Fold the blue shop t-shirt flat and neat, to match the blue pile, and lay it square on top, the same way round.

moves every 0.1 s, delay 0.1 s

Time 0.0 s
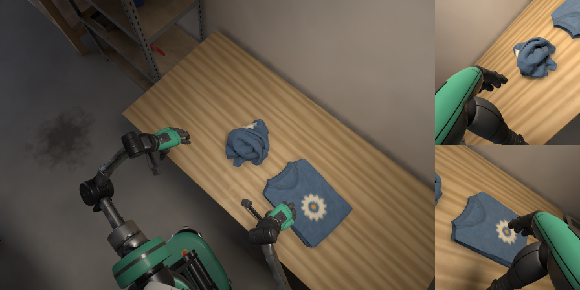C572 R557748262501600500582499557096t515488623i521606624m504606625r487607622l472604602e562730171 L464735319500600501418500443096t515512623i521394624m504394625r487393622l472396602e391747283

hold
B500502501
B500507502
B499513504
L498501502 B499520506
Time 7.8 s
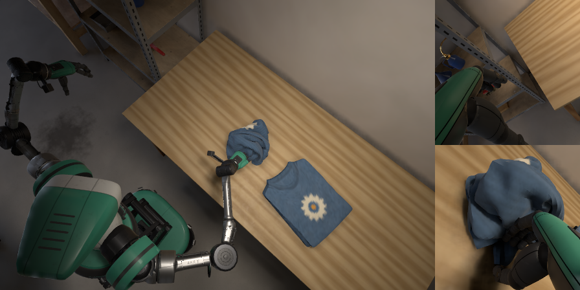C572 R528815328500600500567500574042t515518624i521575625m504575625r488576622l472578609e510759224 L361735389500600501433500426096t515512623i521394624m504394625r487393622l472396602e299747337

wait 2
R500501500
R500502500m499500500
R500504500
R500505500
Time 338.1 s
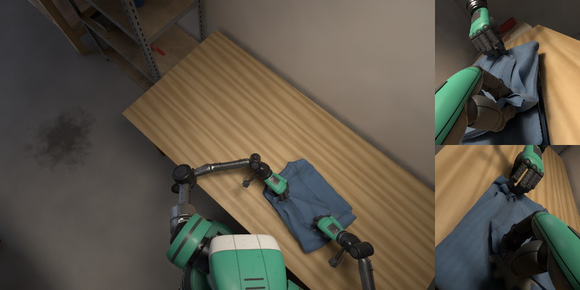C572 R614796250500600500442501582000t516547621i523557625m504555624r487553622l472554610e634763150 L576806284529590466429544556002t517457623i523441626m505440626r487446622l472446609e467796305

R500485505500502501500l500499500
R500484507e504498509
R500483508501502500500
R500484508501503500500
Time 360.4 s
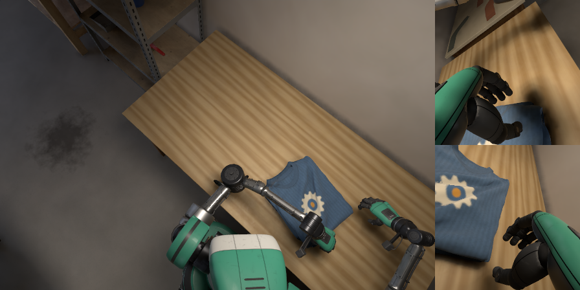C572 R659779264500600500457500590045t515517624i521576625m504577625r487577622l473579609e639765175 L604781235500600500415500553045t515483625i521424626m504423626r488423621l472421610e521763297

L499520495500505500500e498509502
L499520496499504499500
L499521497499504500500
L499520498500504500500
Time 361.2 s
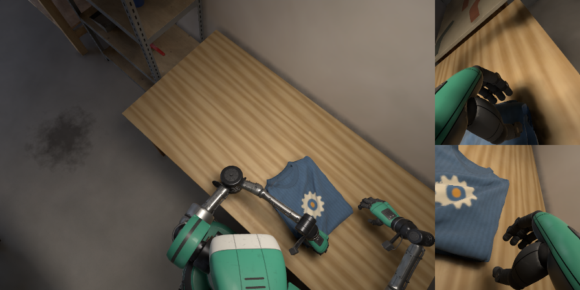C572 R659779264500600500457500590045t515517624i521576625m504577625r487577622l473579609e639765175 L604798233500600500421500561045t515484625i521424626m504423626r488423621l472420610e520772297

L499512500
L499509499
hold
L500501500
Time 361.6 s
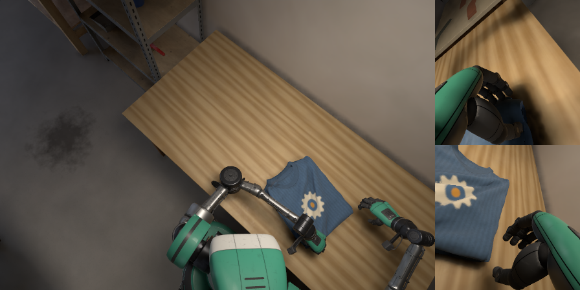C572 R659779264500600500457500590045t515517624i521576625m504577625r487577622l473579609e639765175 L603803233500600500420500561045t515483625i521424626m504423626r488423621l472420610e519775298

hold
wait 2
L500500500t500497499i500502499m500502499r500505500l500504500
Lt501490499i499505499m500503499r500507500l500508500
L501500499t501480496i499510498m500506498
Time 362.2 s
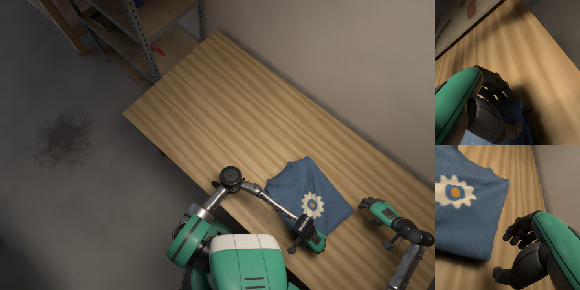C572 R659779264500600500457500590045t515517624i521576625m504577625r487577622l473579609e639765175 L603803233500600500420500561042t515482624i521425625m504424625r488425621l472423610e519775298

Lt503470491i499516497m500509498r500504500
L501500499500501500500t504464485i500521494m500512497r500504500l500504500
Lt503476490i500516496m500510498r500505500l500505500
L500500499t501490497i500510498m500507499r500506500l500506500
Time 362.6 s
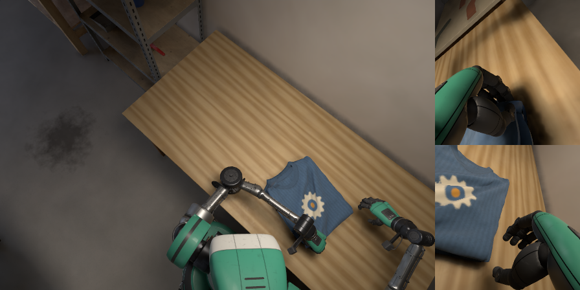C572 R659779264500600500457500590045t515517624i521576625m504577625r487577622l473579609e639765175 L604804232500600500421500561002t518454617i521439623m504435623r488432621l472430610e519775297

L500500499t500495499i499509498m500505500r500506500l501506500
L501500499t499498500i499507498r500506500l501506500
L501500499t499500501i500506499m500504500r500505500l500505500
Lt499501501i500505499m500503500r500504500
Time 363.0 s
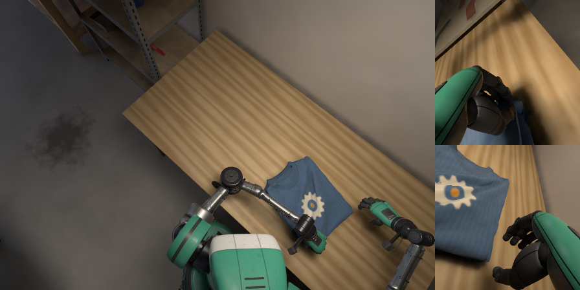C572 R659779264500600500457500590045t515517624i521576625m504577625r487577622l473579609e639765175 L604804232500600500421500561002t517456619i520439624m504438624r488439621l473437610e520775297

L501500499t500499500i500505499r500503500l500502500
Lt500492497i500507498m500504499r500503500l500502500
Lt501488496i500509498m500505499
L500500500t502478489i499515494m500508497
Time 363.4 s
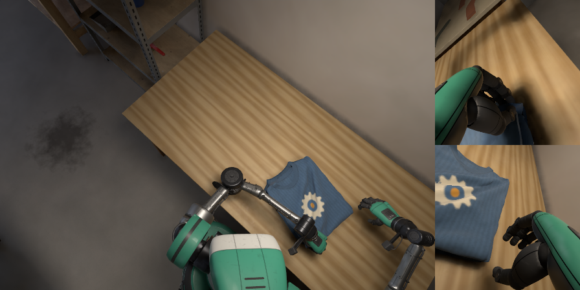C572 R659779264500600500457500590045t515517624i521576625m504577625r487577622l473579609e639765175 L605804232500600500421500561001t517457621i521442624m504440624r487442622l472441610e520775297

L501500499t503473485i499519492m501510496r500502500l500502500
Lt504471483i499520491m501511495r500503500
Lt504470482i499521491l500502500
Lt504468481i499523490m500512495r500503500l500502500
L501500499t504468480
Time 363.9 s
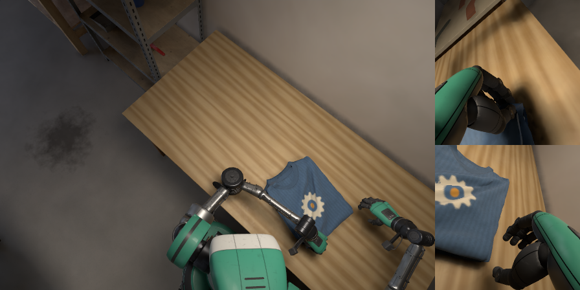C572 R659779264500600500457500590045t515517624i521576625m504577625r487577622l473579609e639765175 L605804232500600500421500561000t517456621i521441625m504441624r487444622l472443610e520775296

Lt504467480i497524489m501513495r500503499l500502500
Lt505467479i500526488m502514494
Ll500502500
Lt504466478r500502500
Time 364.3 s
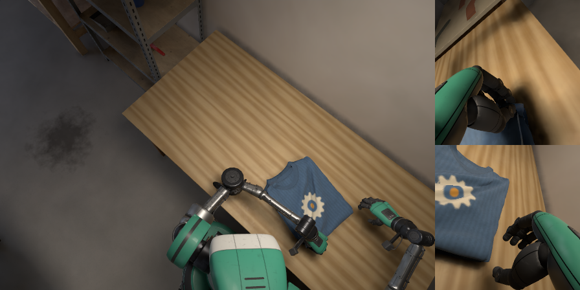C572 R659779264500600500457500590045t515517624i521576625m504577625r487577622l473579609e639765175 L605804231500600500421500561000t517455621i521442625m504442625r487446622l472445610e521775296

Lt504466478
hold
L501499499501500501500
L503499499502500501500e505491497
L505498498503500502500e507486496
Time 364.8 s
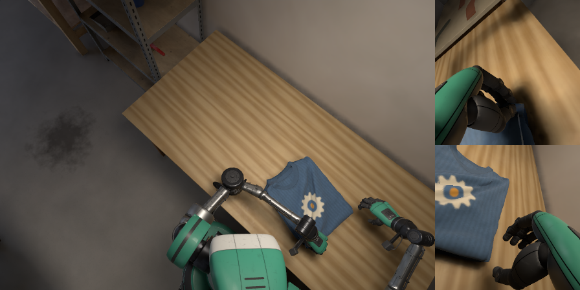C572 R659779264500600500457500590045t515517624i521576625m504577625r487577622l473579609e639765175 L605804231500600500421500561000t517456621i522442625m505442625r487447622l472446610e521775296

L506498498503500503500e509484495
L507499498503500503500e510484494
L508499498504500503500e510484493
L507499498504500503500e510484492
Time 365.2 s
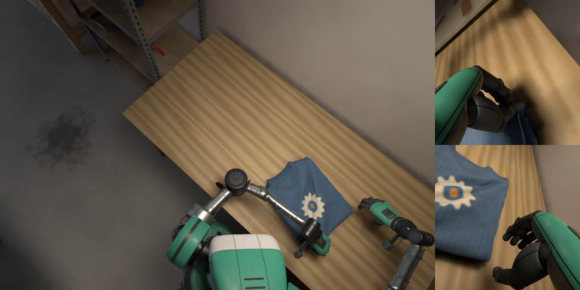C572 R659779264500600500457500590045t515517624i521576625m504577625r487577622l473579609e639765175 L608803231496600504421494561000t517456621i522442625m505442625r487448622l472446610e524769294

L507499498504500503500e510485491
L507501499504500503500e510485490
L507502499505500504500e510486489
L507503499505500504500e510486489
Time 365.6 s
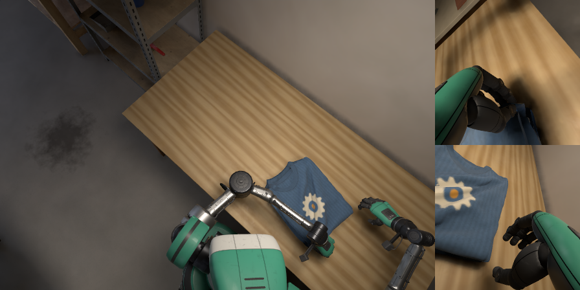C572 R659779264500600500457500590045t515517624i521576625m504577625r487577622l473579609e639765175 L610803230491599510422487561000t517456621i522442625m505442625r487448622l472446610e529763290

L507503499504500503500e509488489
L506503500503500502500e507489491
R500499500 L505503499503500502500r500501500e505492492
L503504500503500502500m499514493
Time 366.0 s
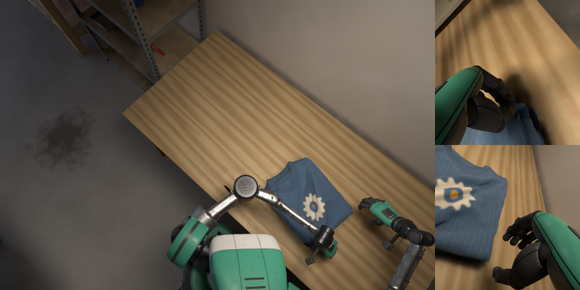C572 R659779264500600500457500590045t515517624i521576625m504577625r487577622l473579609e639765175 L613805230486598516423479560000t517456621i522442625m505442625r487448622l472446610e532758286

L502502500
hold
Lt504465478i498526488l500501500
Lr500501499
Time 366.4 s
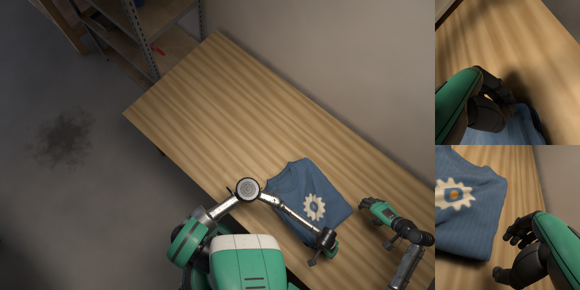C572 R660779264500600500457500590045t515517624i521576625m504577625r487577622l473579609e639765175 L614806230484597519423476559000t517456621i522442625m502443625r487448622l472446610e534757284

Lm503514494
Li499527487
Lt505465477r500501500l501501500
Lt505464477i499528487
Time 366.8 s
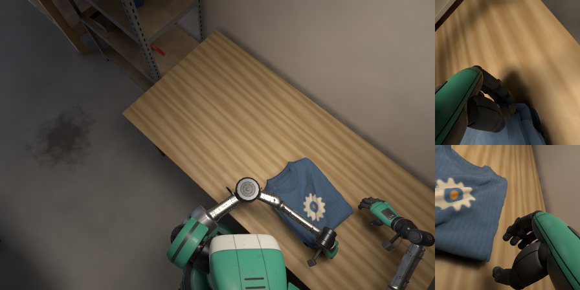C572 R659779264500600500457500590045t515517624i521576625m504577625r487577622l473579609e639765175 L614806230484597519423476559000t517456622i520442626m504443626r487449621l472447610e534757284

Lm500515493
hold
R500502500501499501500 Lr501502500l500501499
R500504500502499502500 Lt505463476i498528486m502515492
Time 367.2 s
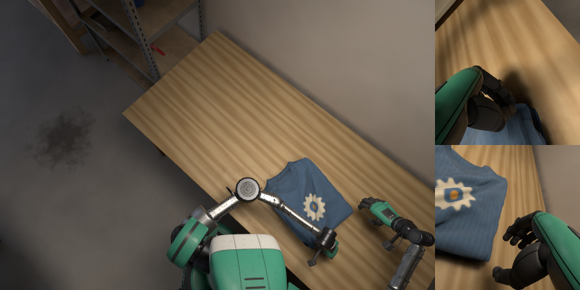C572 R659779264500600500457500590045t515517624i521576625m504577625r487577622l473579609e639765175 L614806230484597519423476559000t517456622i521442626m503444626r487450622l473448610e534757284

R500506500502499502500
R499506500502499502500 Lr500501500
R499506500502499501500
R500506500502499501500
